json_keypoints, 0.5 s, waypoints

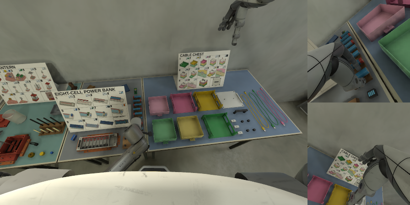R 630 -295 556, 0 0 -100, 100 0 0, 104, tips 9 -10 133, 25 112 135, 7 113 135, -11 113 131. L 436 102 27, 2 0 -100, -99 -11 -2, 12, tips 15 -31 134, 16 -69 135, 7 -47 80, -11 -44 71. Base. Camera 126 -1 788, 57 1 -82, 1 -100 0
{"right": {"points": [630.0, -294.9, 676.2, 567.9, -294.7, 556.4, 691.6, -294.6, 556.1], "thumb": [8.8, -10.0, 133.1], "index": [24.9, 112.2, 134.9], "middle": [6.5, 112.7, 135.3], "ring": [-11.4, 113.1, 131.3]}, "left": {"points": [433.9, 101.1, 147.0, 420.0, 99.8, 26.8, 451.4, 103.2, 27.3], "thumb": [15.3, -30.5, 134.1], "index": [16.4, -69.3, 134.6], "middle": [6.5, -47.3, 80.4], "ring": [-11.1, -43.6, 71.1]}, "base": [0.0, 0.0, 0.000]}

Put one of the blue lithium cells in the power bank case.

{"right": {"points": [630.5, -294.7, 676.3, 568.3, -294.5, 556.5, 692.0, -294.4, 556.1]}, "left": {"points": [433.6, 101.5, 147.6, 422.0, 100.6, 27.5, 446.4, 103.3, 27.6], "thumb": [16.3, -35.5, 134.1], "index": [16.7, -65.6, 135.3], "middle": [6.4, -47.2, 80.3], "ring": [-11.1, -43.3, 72.0]}, "base": [0.1, -0.1, 0.000]}
